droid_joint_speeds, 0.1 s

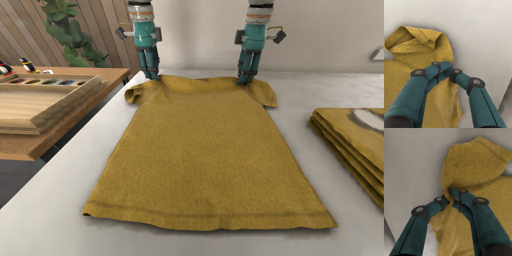R joints 96 35 -82 54 -89 76 34, 631 -136 38, 4 -1 -100, -100 -8 -4, 0, tips 0 -3 146, 12 9 147, -12 9 147. L joints 84 34 -54 56 -113 88 31, 634 155 43, 7 1 -100, 99 -9 6, 0, tips 0 3 145, 12 -3 146, -12 -7 147. Torso joints 446. Base. Head 3 42. Camera 188 4 213, 74 4 -67, 5 -100 0

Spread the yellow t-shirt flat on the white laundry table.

[0.03, 0.23, -0.02, 0.48, -0.13, -0.13, 0.29, 1.00, 0.000, 0.000, 0.000, 0.000, 0.000, 0.000, 0.000, 0.000, 0.000, -0.01, 0.09, 0.01, 0.22, -0.03, 0.01, 0.12, 1.00, 0.000, 0.000, 0.000, 0.000, 0.000, 0.000, 0.000, 0.000, 0.000, 0.000, 0.000, 0.000, 0.00, 0.00, 0.00]
